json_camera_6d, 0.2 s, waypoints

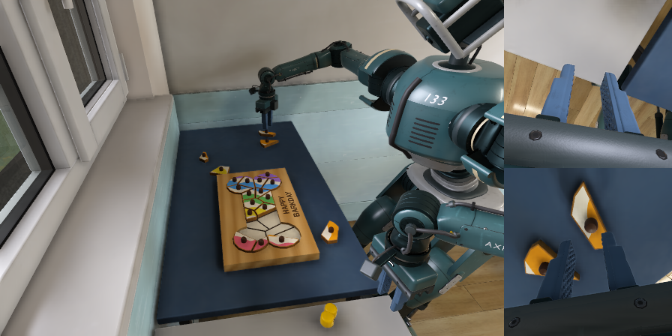R 66 -187 1377, 4 84 54, 54 -47 70, 28. L 266 246 614, 4 83 55, -30 -51 80, 28. Base. Camera 656, -4 -84 -55
{"right": {"position": [0.066, -0.187, 1.377], "rotation": [-0.842, -0.258, 0.473, 0.537, -0.472, 0.699], "gripper": 0.028}, "left": {"position": [0.266, 0.246, 0.614], "rotation": [-0.953, 0.198, -0.229, -0.300, -0.515, 0.803], "gripper": 0.028}, "base": [0.000, 0.000, 0.000]}

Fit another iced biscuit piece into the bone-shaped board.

{"right": {"position": [0.067, -0.182, 1.391], "rotation": [-0.840, -0.265, 0.474, 0.542, -0.468, 0.698], "gripper": 0.029}, "left": {"position": [0.266, 0.246, 0.614], "rotation": [-0.953, 0.198, -0.229, -0.300, -0.515, 0.803], "gripper": 0.028}, "base": [0.000, 0.000, 0.000]}
